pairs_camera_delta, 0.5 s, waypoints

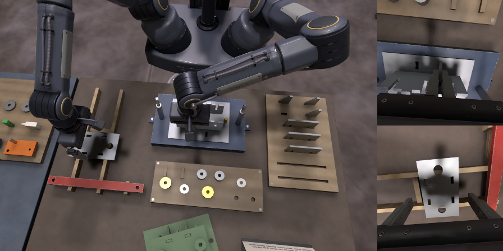R -309 43 787, 2 40 91, -9 91 -40, 108. L 6 7 814, 2 41 91, -100 -7 5, 5. Base. Camera 801, -2 -40 -91

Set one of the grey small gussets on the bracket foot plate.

R: position x=+0 y=+0 z=+0 | L: position x=+0 y=+1 z=+2 rotation rx=+0.3 ry=-0.1 rz=+0.9 grip=+11 | base forward=+1 left=+1 turn_left=+0.0
